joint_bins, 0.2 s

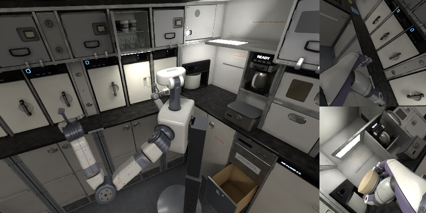R joints 14 13 21 132 -107 -97 109, 228 -535 1358, -10 -99 5, -97 10 20, 56, tips 15 9 124, 21 81 125, 4 79 125, -12 77 122, -28 78 109. L joints 51 49 4 110 73 -84 95, 563 302 1466, 40 -89 -23, -85 -45 26, 96, tips 15 12 123, 21 -106 124, 4 -106 125, -13 -107 122, -28 -104 102. Torso joints 864. Base. Camera -167 743 1943, 34 -78 -52, -93 -37 -5

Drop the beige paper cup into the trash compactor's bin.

128 128 128 128 128 128 128 109 128 128 128 128 128 128 128 127 128 128 128 128 128 128 128 128 128 128 128 128 128 128 255 128 128 128 128 128 128 128 128 128 128 128 128 128 128 128 128 128 128 107
